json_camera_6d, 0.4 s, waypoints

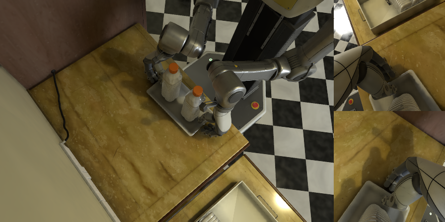R -38 -119 1053, 14 73 67, -70 -40 59, 20, tips 16 32 134, 25 69 135, 6 67 135, -11 68 131. L 133 54 998, -48 10 87, -52 -83 -19, 17, tips 16 -32 134, 25 -65 136, 7 -66 135, -11 -68 131. Camera 1736, 4 -35 -94
{"right": {"position": [-0.038, -0.119, 1.053], "rotation": [-0.701, 0.551, -0.453, -0.699, -0.405, 0.589], "gripper": 0.020, "thumb": [0.016, 0.032, 0.134], "index": [0.025, 0.069, 0.135], "middle": [0.006, 0.067, 0.135], "ring": [-0.011, 0.068, 0.131]}, "left": {"position": [0.133, 0.054, 0.998], "rotation": [-0.705, 0.548, -0.450, -0.525, -0.830, -0.189], "gripper": 0.017, "thumb": [0.016, -0.032, 0.134], "index": [0.025, -0.065, 0.136], "middle": [0.007, -0.066, 0.135], "ring": [-0.011, -0.068, 0.131]}}

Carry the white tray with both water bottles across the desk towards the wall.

{"right": {"position": [-0.036, -0.111, 1.064], "rotation": [-0.701, 0.551, -0.453, -0.699, -0.404, 0.590], "gripper": 0.008, "thumb": [0.017, 0.038, 0.134], "index": [0.025, 0.063, 0.135], "middle": [0.006, 0.060, 0.135], "ring": [-0.011, 0.059, 0.132]}, "left": {"position": [0.128, 0.054, 1.011], "rotation": [-0.705, 0.548, -0.450, -0.525, -0.830, -0.190], "gripper": 0.004, "thumb": [0.017, -0.038, 0.134], "index": [0.025, -0.056, 0.136], "middle": [0.007, -0.059, 0.135], "ring": [-0.011, -0.060, 0.132]}}
